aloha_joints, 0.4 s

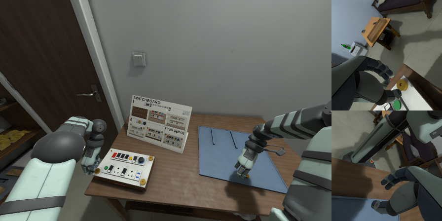R joints 155 35 -36 106 -1 -69 -161, 290 -424 890, -1 1 -100, -47 88 1, 35, tips 13 16 105, 20 63 106, 5 63 105, -8 34 55. L joints 113 -10 -30 60 -73 -81 -150, 494 239 880, 1 0 -100, 88 -48 1, 31, tips 13 -17 104, 19 -61 106, 5 -61 105, -8 -34 55. Torso joints 663. Base. Camera 140 -24 1413, 78 -21 -59, -26 -97 0
[1.971, -0.182, -0.520, 1.041, -1.279, -1.418, -2.614, 0.38, 0.013, -0.017, 0.104, 0.019, -0.061, 0.106, 0.005, -0.061, 0.105, -0.008, -0.034, 0.055, 2.705, 0.617, -0.626, 1.848, -0.023, -1.203, -2.817, 0.43, 0.013, 0.016, 0.105, 0.020, 0.063, 0.106, 0.005, 0.063, 0.105, -0.008, 0.034, 0.055, 0.663, 0.000, 0.000, 0.000]

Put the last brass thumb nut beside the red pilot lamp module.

[1.967, -0.177, -0.518, 1.036, -1.277, -1.420, -2.617, 0.38, 0.012, -0.017, 0.104, 0.019, -0.061, 0.106, 0.005, -0.061, 0.105, -0.008, -0.034, 0.055, 2.685, 0.873, -0.743, 1.577, -0.166, -1.218, -2.551, 0.43, 0.013, 0.016, 0.105, 0.020, 0.063, 0.106, 0.005, 0.063, 0.105, -0.008, 0.034, 0.055, 0.664, 0.000, 0.000, 0.000]
